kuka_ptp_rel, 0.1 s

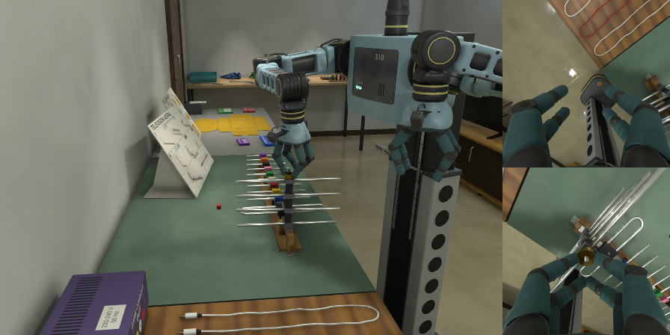R joints 83 3 -89 85 -93 92 -32, 396 72 215, -7 -3 -100, 42 -91 0, 17, tips 18 -16 130, 19 17 131, -19 5 127, -19 -5 127. L joints 109 107 -93 132 -84 106 -30, 295 409 313, -2 1 -100, 56 -83 -1, 50, tips 19 33 131, 19 -33 131, -19 -33 131, -19 33 131. Torso joints 744. Base. Camera 864 990 579, -33 -88 -33, -93 36 -1

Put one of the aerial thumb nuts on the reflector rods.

R: PTP_REL {A1 -0.50, A2 0.01, A3 0.52, A4 -0.29, A5 -0.11, A6 -0.65, A7 11.54}
R: GRIP(2.2)
L: GRIP(49.8)
